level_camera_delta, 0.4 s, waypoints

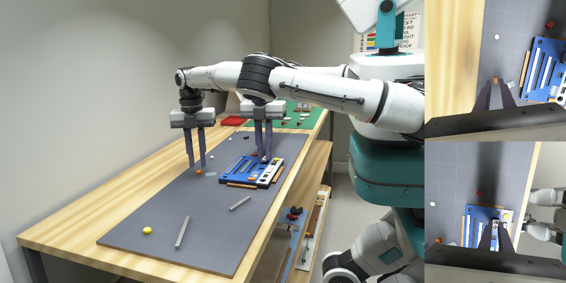R 134 355 933, 0 100 0, 91 0 -42, 15. L -75 359 921, 0 100 0, 99 0 -14, 24. Base. Camera 408, -3 31 95, 100 8 0

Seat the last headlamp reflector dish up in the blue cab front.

R500512502500499500485 L501518502 B500500500
